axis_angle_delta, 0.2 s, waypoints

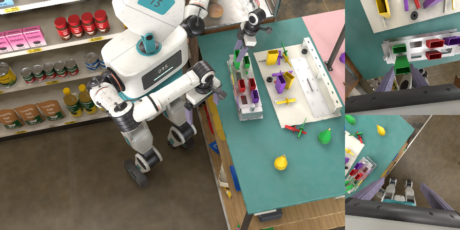R 373 14 367, 0 0 -100, 0 -100 0, 128. L 156 444 152, -13 -22 -97, 83 -56 1, 51. Base. Camera 964 -540 1728, -42 29 -86, 64 76 -6

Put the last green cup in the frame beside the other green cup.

right position: 0.0 0.0 0.0
left position: 0.0 0.0 -1.1; rotation: 0.53 -0.84 -0.04 0.1; gripper: 4.7
base: 0.0 0.0 0.0
